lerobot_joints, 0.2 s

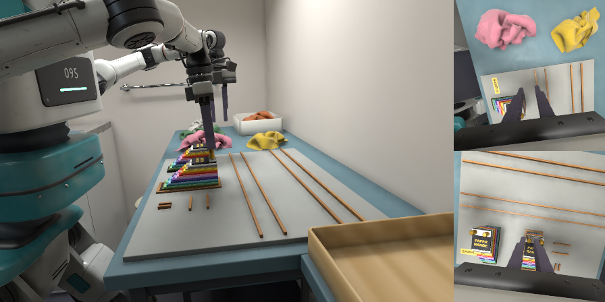R joints 108 -15 -97 69 -74 85 -104, 411 152 124, 7 1 -100, 11 -99 0, 23. L joints 131 67 -122 101 -74 94 126, 427 390 158, 0 0 -100, 99 11 0, 30. Torso joints 285. Base. Camera 479 -587 294, -3 97 -26, 100 2 -7
{"right_j1.pos": 107.6, "right_j2.pos": -14.5, "right_j3.pos": -96.8, "right_j4.pos": 69.1, "right_j5.pos": -73.7, "right_j6.pos": 85.0, "right_j7.pos": -104.5, "right_grip.pos": 18, "left_j1.pos": 131.3, "left_j2.pos": 67.4, "left_j3.pos": -121.8, "left_j4.pos": 101.1, "left_j5.pos": -74.4, "left_j6.pos": 94.1, "left_j7.pos": 126.1, "left_grip.pos": 23, "t1.pos": 284.9, "forward.pos": 0.0, "left.pos": 0.0, "turn_left.pos": 0.0}

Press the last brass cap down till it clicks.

{"right_j1.pos": 106.2, "right_j2.pos": -15.3, "right_j3.pos": -96.1, "right_j4.pos": 65.0, "right_j5.pos": -71.5, "right_j6.pos": 87.1, "right_j7.pos": -107.6, "right_grip.pos": 0, "left_j1.pos": 131.3, "left_j2.pos": 67.4, "left_j3.pos": -121.8, "left_j4.pos": 101.1, "left_j5.pos": -74.4, "left_j6.pos": 94.1, "left_j7.pos": 126.1, "left_grip.pos": 23, "t1.pos": 285.0, "forward.pos": 0.0, "left.pos": 0.0, "turn_left.pos": 0.0}
